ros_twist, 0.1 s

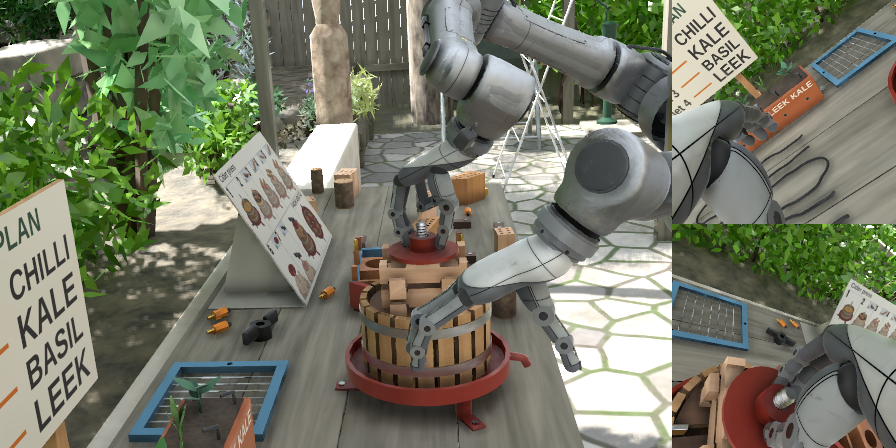R 578 59 235, 1 1 -100, 71 -70 0, 30, tips 15 28 134, 25 76 135, 7 72 136, -11 47 60. L 587 389 203, 3 -1 -100, -96 27 -3, 104, tips 7 27 126, 25 -129 125, 7 -129 125, -12 -129 121. Base. Camera 833 1143 602, -11 -95 -29, -99 14 -7

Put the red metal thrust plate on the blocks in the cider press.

right_twist: {linear: {x: 0.000, y: 0.000, z: 0.008}, angular: {x: 0.00, y: 0.00, z: 0.00}}
right_gripper: {position: 0.029}
right_thumb: {thumb_x: 0.000, thumb_y: 0.000, thumb_z: 0.000}
right_index: {index_x: 0.004, index_y: 0.015, index_z: 0.002}
right_middle: {middle_x: 0.000, middle_y: 0.012, middle_z: -0.005}
right_ring: {ring_x: 0.000, ring_y: 0.000, ring_z: 0.000}
left_twist: {linear: {x: 0.000, y: 0.000, z: 0.000}, angular: {x: 0.00, y: 0.00, z: 0.00}}
left_gripper: {position: 0.104}
left_thumb: {thumb_x: 0.000, thumb_y: 0.000, thumb_z: 0.000}
left_index: {index_x: 0.000, index_y: 0.000, index_z: 0.000}
left_middle: {middle_x: 0.000, middle_y: 0.000, middle_z: 0.000}
left_ring: {ring_x: 0.000, ring_y: 0.000, ring_z: 0.000}
cmd_vel: {linear: {x: 0.000, y: 0.000}, angular: {z: 0.00}}
